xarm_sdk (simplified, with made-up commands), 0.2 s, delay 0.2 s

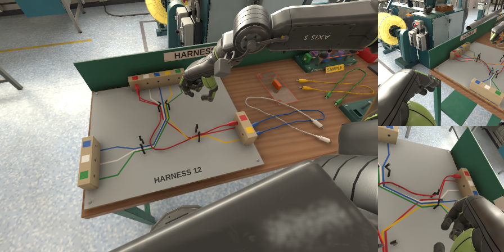R 391 -183 113, -12 0 -99, 75 66 -9, 10, tips 17 29 106, 17 66 108, 7 43 74, -10 40 66, -21 39 60. L 395 456 258, -34 -51 -79, -77 64 -8, 96, tips 15 12 123, 21 -106 124, 4 -106 125, -13 -107 122, -28 -104 102. Base. Head -23 57. Camera 87 -26 487, 51 -21 -84, -39 -92 0
right.set_servo_cartesian([390.7, -183.1, 113.4, -174.9, -4.4, 130.7])
right.set_gripper_position(90)
right.move_thumb(17.0, 29.2, 106.0)
right.move_index(17.4, 65.6, 107.8)
right.move_middle(6.5, 43.2, 74.0)
right.move_ring(-9.7, 40.4, 66.3)
right.move_little(-21.0, 39.4, 59.7)
left.set_servo_cartesian([394.5, 456.4, 257.9, -174.3, -37.1, -133.2])
left.set_gripper_position(850)
left.move_thumb(15.0, 12.0, 123.1)
left.move_index(21.1, -105.7, 124.2)
left.move_middle(4.0, -106.2, 125.3)
left.move_ring(-12.5, -106.9, 121.5)
left.move_little(-28.1, -104.4, 102.2)
base.move(0.0, 0.0, 0.0)
head.move(-22.8, 56.6)

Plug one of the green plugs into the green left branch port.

right.set_servo_cartesian([390.8, -182.2, 113.8, -174.9, -4.4, 132.6])
right.set_gripper_position(94)
right.move_thumb(16.9, 28.7, 106.4)
right.move_index(17.1, 65.6, 108.1)
right.move_middle(6.5, 43.6, 73.6)
right.move_ring(-9.8, 40.4, 66.0)
right.move_little(-20.7, 39.4, 59.7)
left.set_servo_cartesian([394.3, 456.4, 258.2, -174.3, -37.1, -133.2])
base.move(0.0, -0.1, 0.0)
head.move(-22.7, 56.6)
